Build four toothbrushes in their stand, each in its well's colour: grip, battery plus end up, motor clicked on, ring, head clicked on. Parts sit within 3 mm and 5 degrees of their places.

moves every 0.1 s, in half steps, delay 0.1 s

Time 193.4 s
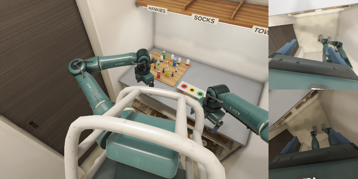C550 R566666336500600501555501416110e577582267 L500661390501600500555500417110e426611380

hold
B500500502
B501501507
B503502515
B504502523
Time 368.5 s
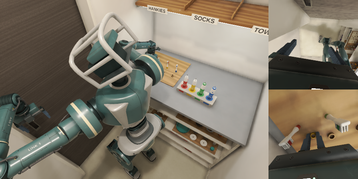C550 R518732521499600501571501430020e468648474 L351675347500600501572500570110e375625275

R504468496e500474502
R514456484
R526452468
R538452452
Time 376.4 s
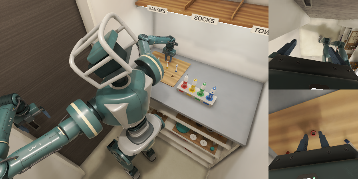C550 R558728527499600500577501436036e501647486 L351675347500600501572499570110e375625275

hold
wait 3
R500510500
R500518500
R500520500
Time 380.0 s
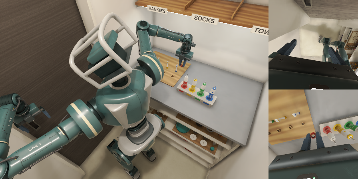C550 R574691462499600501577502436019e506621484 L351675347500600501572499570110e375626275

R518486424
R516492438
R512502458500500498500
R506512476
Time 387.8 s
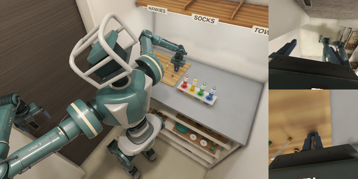C550 R572727493499600501579502439012e506638487 L351675347500600501572500570110e375626275

R514454474
R526454452
R538454434
R542454424500502500500
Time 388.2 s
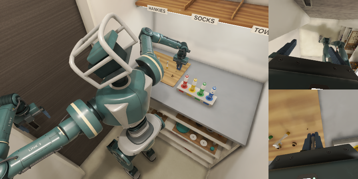C550 R578717483499600501579502439012e508634486 L351675347500600501572500570110e375626275

R548456416
R550456412
R550456408498502500500
R550458408
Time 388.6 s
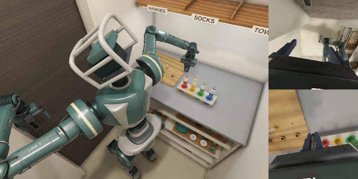C550 R588709466499600501578501438012e519632486 L351675347500600501572500570110e375626275

R552458408
R552458410500502500500
R552460408
R550460408
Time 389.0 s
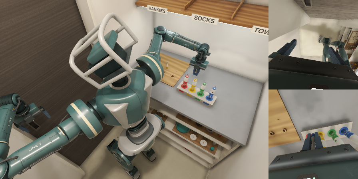C550 R600699444499600501578501437012e534633482 L351675347500600501572499570110e375626275

R552460410
R552462410500502500500
R548466414
R544470420500502498500
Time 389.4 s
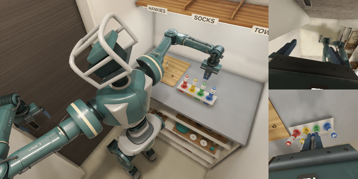C550 R609692427499600501577502436012e552637474 L351675347500600501572499570110e375626275

R540478432
R532488444
R522500460
R514510476
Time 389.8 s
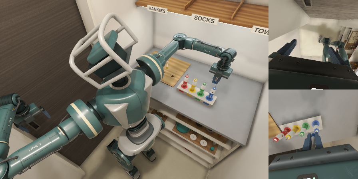C550 R617689414500600501577501436012e563640466 L351675346500600501572499570110e375626275

R506512490
R502510498
hold
hold
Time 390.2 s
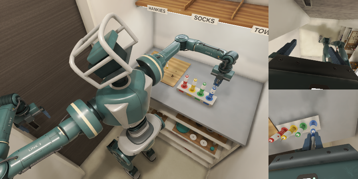C550 R617691413500600501577501436012e564640465 L351675347500600501572500570110e375626275

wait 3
R500502498
R498506498498500500500
R496510498
R500510500
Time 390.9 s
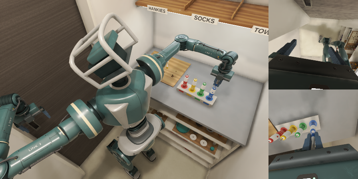C550 R617692413500600500577500436012e563640465 L351675347500600501572500570110e375626275

R502510502
R500512500
R500512500
R500512500
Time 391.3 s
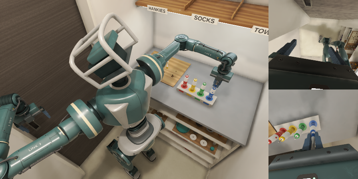C550 R617694413500600500577500436012e563640465 L351675347500600501572500570110e375626275

R500512500
R500514500
R500516502
R500516502
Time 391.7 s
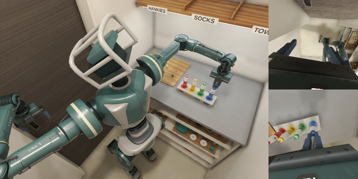C550 R617696413500600500577500436012e563640466 L351675346500600501572499570110e375626275

R500516500
R500520500
R500522502
R500526502
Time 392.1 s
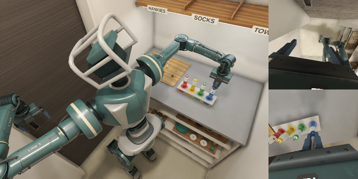C550 R617697413501600500577500436012e563640466 L351675346500600501572499570110e375626275

R500528502
R500530502
R500530502
R500534502
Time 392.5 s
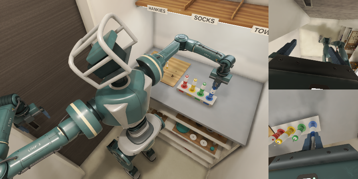C550 R617698413501600500577499436012e563640465 L351675346500600501572499570110e375626275

R500538502
R502504502500500502500
hold
hold
hold
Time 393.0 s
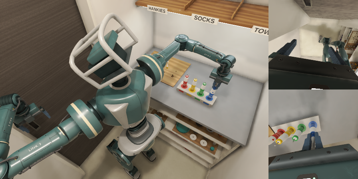C550 R617698413500600500577500436012e563640465 L351675347500600501572500570110e375626275

hold
hold
R498504500500500500520
hold
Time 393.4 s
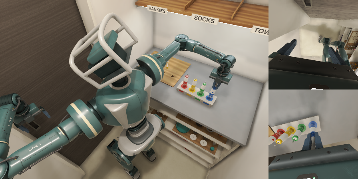C550 R617698413500600500577500436020e563640465 L351675347500600501572499570110e375626275

hold
R500500502
hold
R500500500
R500496500
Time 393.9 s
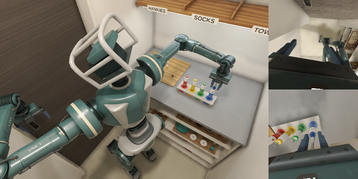C550 R617698413500600500577500436032e563640466 L351675347500600501572500570110e375626275

R500490500
R498482498
R496474494
R488470486
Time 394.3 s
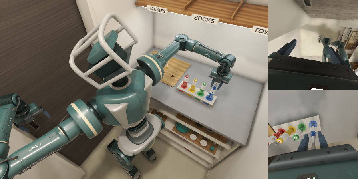C550 R617695413500600500577500436032e563640466 L351675347500600501572500570110e375626275

R474470476
R456474486
R442480514
R436488546500500502500
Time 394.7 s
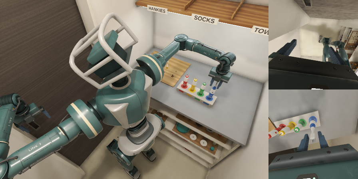C550 R610689410500600500577500436032e559639469 L351675346500600501572500570110e375626275

R436494570
R440500584
R442506592502500502500
R440510594
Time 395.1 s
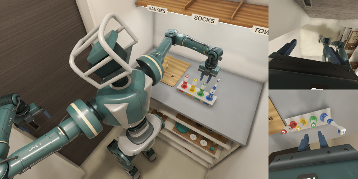C550 R595689428499600501577501436032e541634480 L351675347500600501572500570110e375626275

R442510592
R442510592500498500500
R442510592
R442510594
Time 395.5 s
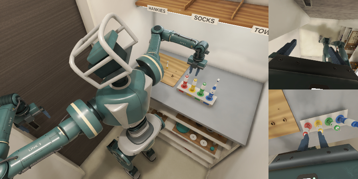C550 R584690446499600501578501437032e518631486 L351675347500600501572500570110e375626275

R442510594
R442510594
R442510592
R442510592
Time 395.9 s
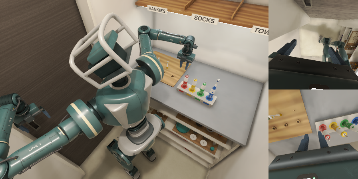C550 R571692466499600501578501437032e497632485 L351675347500600501572500570110e375626275

R444510592502498500500
R444512594
R442512594500498502500
R442512594
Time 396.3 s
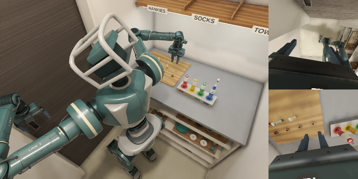C550 R557695488499600501578501438032e483633481 L351675347500600501572500570110e375626275

R442512592
R442516592
R444520590
R448526586502498500500
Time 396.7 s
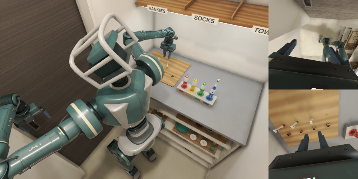C550 R545699508499600500578501438032e476637479 L351675347500600501572499570110e375626275

R452530578
R462536560
R476538538
R488532520
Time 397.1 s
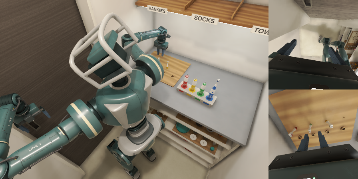C550 R536706521499600501579501439032e475642479 L351675347500600501572499570110e375626275

R498520508
R500510502
hold
hold
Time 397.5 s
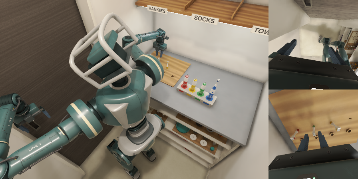C550 R536709522499600501579502439032e476643479 L351675347500600501572500570110e375626275

hold
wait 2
R500516496
R500532494
R502548496
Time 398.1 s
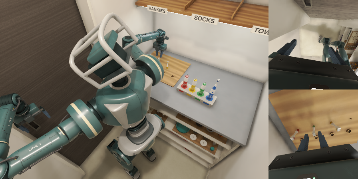C550 R536712521499600501579502439032e476645479 L351675347500600501572499570110e375626275

R500556500
R500560500
R500558500e506524500
R502554500
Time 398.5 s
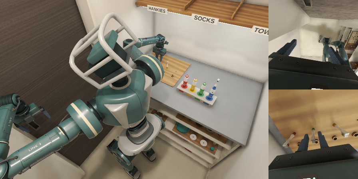C550 R536724521499600501579502439032e477651479 L351675347500600501572499570110e375626275

R502546500
R500534500
R500522500
R500510500
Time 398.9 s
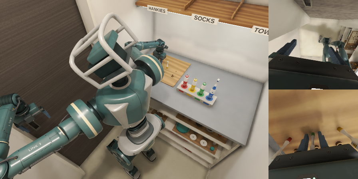C550 R536732521498600501579502439032e478655479 L351675347500600501572499570110e375626275

hold
hold
R500500500500500498468
hold
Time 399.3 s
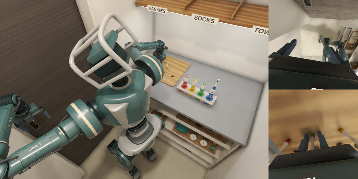C550 R536732521499600501579502439030e478656479 L351675347500600501572500570110e375626275

hold
hold
hold
hold
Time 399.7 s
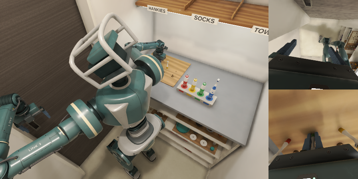C550 R536732521499600501579501439012e478656479 L351675347500600501572500570110e375626275

R500498500
R500488500
R500476500
R500460498
R502448496
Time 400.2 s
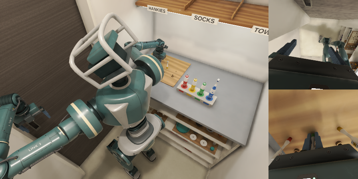C550 R536726521499600501579501439012e477653479 L351675347500600501572500570110e375626275

R510436484
R522430470
R536432450e502458504
R546438434e508460506
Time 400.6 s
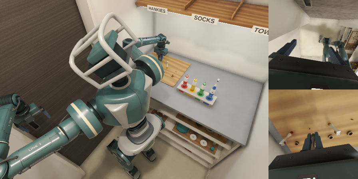C550 R541713515499600501579501439012e476645479 L351675347500600501572500570110e375626275

R554448420498502500500e514470506
R558458414
R562468410
R564474408
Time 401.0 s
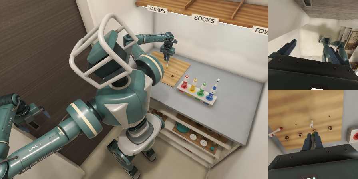C550 R553704497499600501578501438012e480640481 L351675347500600501572500570110e375626275

R564476408500502500500
R564478408
R564480410
R564478408498502500500
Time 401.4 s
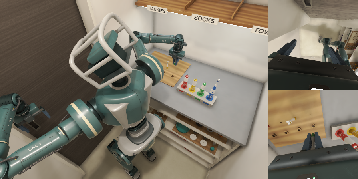C550 R568699475499600502578502437012e493638485 L351675347500600501572499570110e375626275

R564478408
R564478408
R564478408
R564480408500502500500
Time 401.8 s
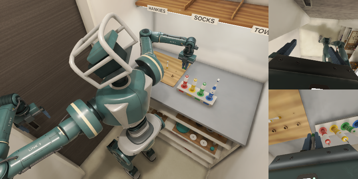C550 R582694455499600501577502437012e512637487 L351675347500600501572499570110e375626275

R564480410
R562480410
R560482414
R556486418
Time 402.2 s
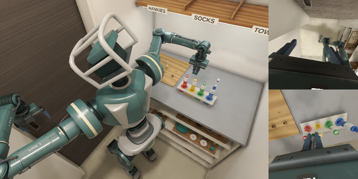C550 R595690436499600501577502436012e534637483 L351675347500600501572499570110e375626275

R550490430
R540494442
R528502460
R518508474
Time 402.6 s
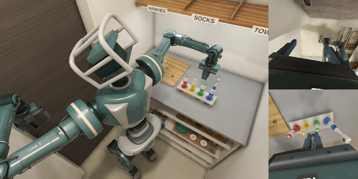C550 R603689425499600501577502436012e548638476 L351675346500600501572499570110e375626275

R510508488
R504508496
R500504500
hold
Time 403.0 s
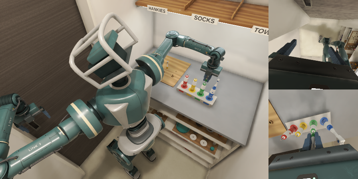C550 R604691424499600501577501436012e550638475 L351675347500600501572500570110e375626275

hold
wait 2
R500502500500502498500
R500508500
R500510500500500498500
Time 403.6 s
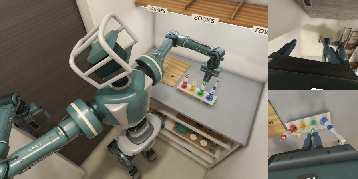C550 R604691424500600501576501435012e550638476 L351675347500600501572500570110e375626275

R502510502
R502510502
R500512500
R500512500
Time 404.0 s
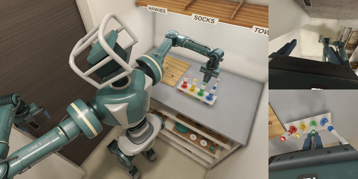C550 R604694424501600501577500436012e550638476 L351675347500600501572500570110e375626275

R500512500
R500512500
R500514500
R500516500
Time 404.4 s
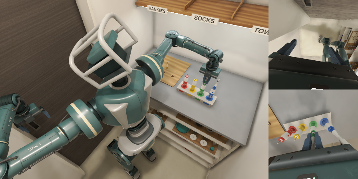C550 R604695424501600501577500436012e550638476 L351675346500600501572499570110e375626275

R500516500
R498516502
R500520502
R500522502
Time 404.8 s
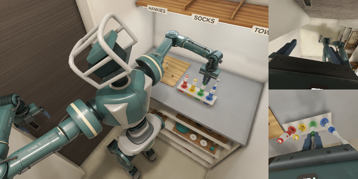C550 R604697424501600501577499436012e550638476 L351675346500600501572499570110e375626275

R500526502
R500526502
R500526502
R500530502
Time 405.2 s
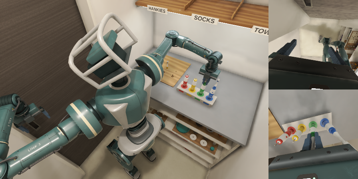C550 R604698424501600501577499436012e550638476 L351675346500600501572499570110e375626275

R500534502
R502504502
hold
hold
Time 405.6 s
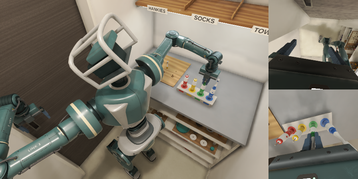C550 R604698424500600501577500436012e550638475 L351675347500600501572500570110e375626275

hold
hold
hold
R502502500
hold
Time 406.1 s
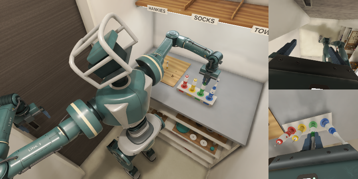C550 R604698424500600501577500436012e550638475 L351675347500600501572500570110e375626275

hold
R500502500
R500500500
hold
hold
hold
R500500500500500500520
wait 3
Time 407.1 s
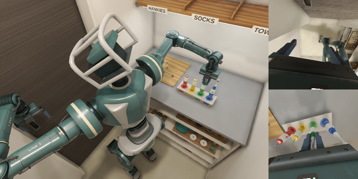C550 R604698424500600501577500436030e550638475 L351675347500600501572500570110e375626275

hold
R500496500
R498490502
R496480500
